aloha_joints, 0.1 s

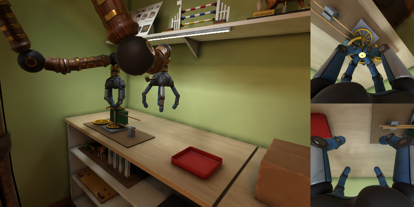R joints 83 29 -88 105 30 -103 -13, 557 -379 1003, 0 0 -100, 90 43 0, 131, tips 0 -76 179, 75 0 179, 0 75 179, -75 0 179. L joints -16 18 -19 85 6 -102 14, 583 -60 961, -1 0 -100, -93 37 1, 16, tips 0 18 177, 17 1 177, 2 -17 177, -18 -1 177. Torso joints 640. Base. Camera -271 -699 1185, 90 38 -19, 40 -92 5
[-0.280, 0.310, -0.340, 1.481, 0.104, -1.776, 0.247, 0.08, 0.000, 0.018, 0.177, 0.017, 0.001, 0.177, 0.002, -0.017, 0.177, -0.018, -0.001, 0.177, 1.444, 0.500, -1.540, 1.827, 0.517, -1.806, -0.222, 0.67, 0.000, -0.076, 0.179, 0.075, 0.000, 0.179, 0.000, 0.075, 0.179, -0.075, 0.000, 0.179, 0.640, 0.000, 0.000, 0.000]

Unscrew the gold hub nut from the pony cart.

[-0.331, 0.302, -0.273, 1.487, 0.081, -1.780, 0.639, 0.00, 0.000, 0.004, 0.168, -0.003, -0.001, 0.164, -0.001, 0.004, 0.164, 0.002, 0.001, 0.165, 1.445, 0.500, -1.541, 1.828, 0.516, -1.807, -0.222, 0.67, 0.000, -0.075, 0.179, 0.076, 0.000, 0.179, 0.000, 0.076, 0.179, -0.076, 0.000, 0.179, 0.640, 0.000, 0.000, 0.001]
